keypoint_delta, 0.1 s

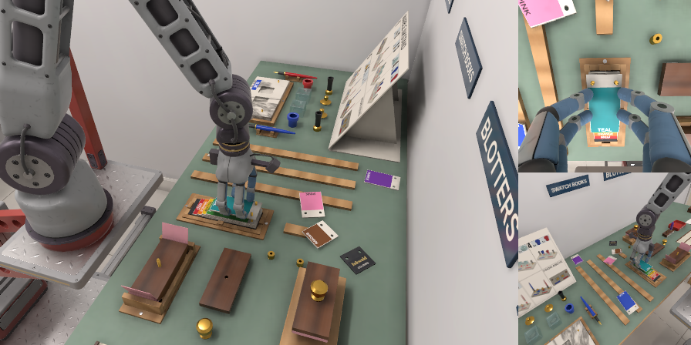R -44 597 600, 2 100 0, -27 1 -96, 34, tips 18 -24 147, 18 27 147, -18 26 147, -18 -27 147. Base. Camera 1498, 0 65 76, 100 0 0

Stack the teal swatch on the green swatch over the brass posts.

R500503499496500487504500515t500510497i500486496m500485496r500514496 B500500500
